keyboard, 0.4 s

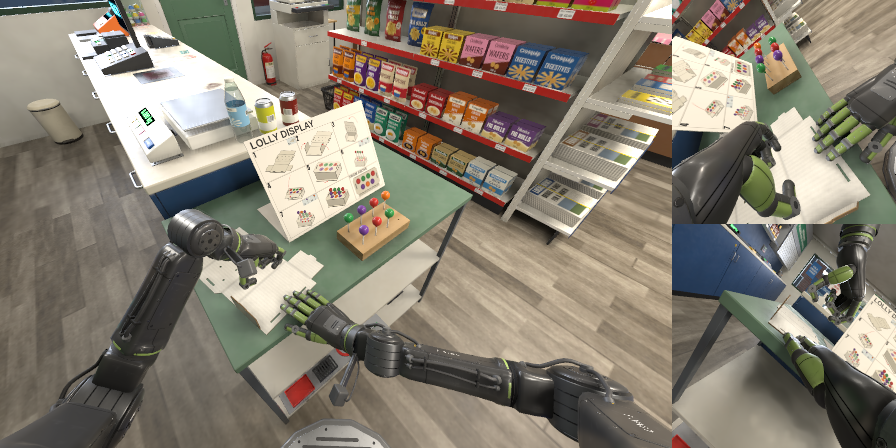R -56 651 259, -29 93 23, -74 -37 57, 30, tips 55 104 75, 27 144 97, 4 154 101, -17 145 97, -40 123 85. L -168 528 343, -8 99 -11, -62 -13 -77, 28, tips 16 -17 107, 16 -77 108, 6 -43 75, -10 -40 66, -22 -39 60. Base. Camera 1382, 0 72 70, 100 0 0

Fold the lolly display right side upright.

R> x15 ring 0 -1 0 L> d61 f27 w65 k1 j1
